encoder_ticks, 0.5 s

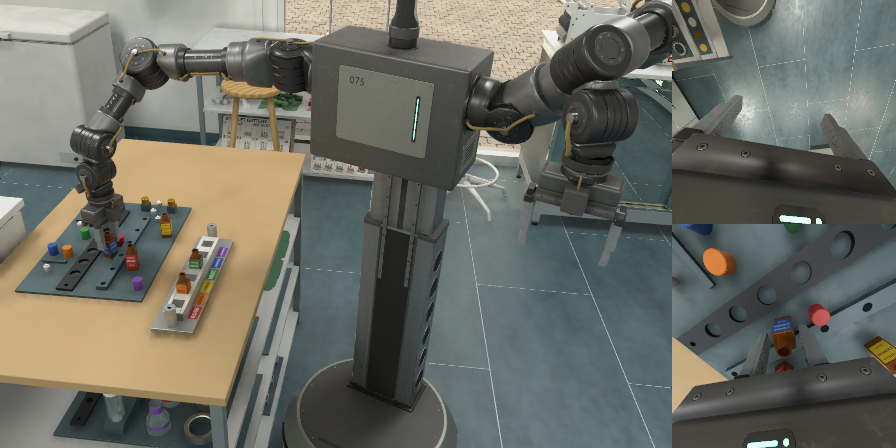R joints 77 79 -121 79 -46 5 -1, 333 -668 54, 0 0 -100, -100 -8 0, 41. L joints -21 137 25 110 -69 39 137, 435 436 481, 0 0 -100, 0 100 0, 110. Torso joints 852. Base. Camera 1307 474 990, -77 -37 -52, -46 89 4
2921,2942,667,2946,1529,2108,2032,41,1814,3605,2337,3300,1259,2490,3602,110,852,0,0,2048

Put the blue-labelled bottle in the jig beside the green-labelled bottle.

2925,2945,668,2949,1523,2107,2025,18,1814,3604,2337,3300,1259,2490,3602,110,852,0,0,2048
